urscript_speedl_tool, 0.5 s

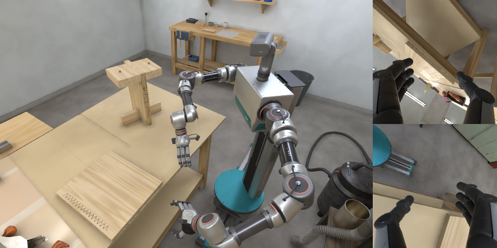R 5 887 755, 19 87 -46, -13 -44 -89, 89, tips 0 -54 145, 23 52 147, 0 52 147, -23 52 147. L -41 885 433, -57 67 48, -13 50 -86, 89, tips 0 54 145, 23 -52 147, 0 -52 147, -23 -52 147. Base. Camera 996, 0 64 77, 100 0 0

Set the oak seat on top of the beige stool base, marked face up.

speedl(in_tool([0.000, 0.000, 0.000, 0.00, 0.00, 0.00]), a=5) # right
rq_move(75) # right
set_thumb([0.000, 0.000, 0.000]) # right
set_index([0.000, 0.000, 0.000]) # right
set_middle([0.000, 0.000, 0.000]) # right
set_ring([0.000, 0.000, 0.000]) # right
speedl(in_tool([0.000, 0.000, 0.000, 0.00, 0.00, 0.00]), a=5) # left
rq_move(75) # left
set_thumb([0.000, 0.000, 0.000]) # left
set_index([0.000, 0.000, 0.000]) # left
set_middle([0.000, 0.000, 0.000]) # left
set_ring([0.000, 0.000, 0.000]) # left
set_base([0.187, 0.206, -0.386])
